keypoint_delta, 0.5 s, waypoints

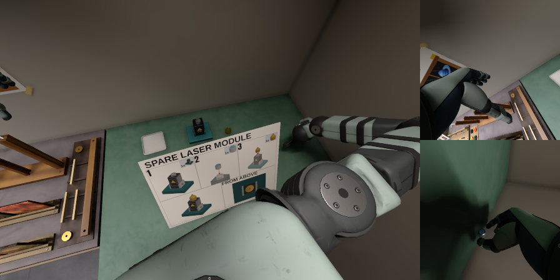R 456 666 421, 69 72 -5, 5 1 100, 16, tips 13 19 104, 13 59 105, 6 36 62, -8 34 55. L -413 259 245, 0 100 0, 48 0 -88, 81, tips 13 10 103, 18 -89 104, 3 -89 105, -11 -90 102. Base. Head -29 60. Camera 685, 0 87 49, 100 0 0

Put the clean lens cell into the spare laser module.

R505507499499501497499501506t500500500i500501500m500500501r500500500 L500500500 B500500500
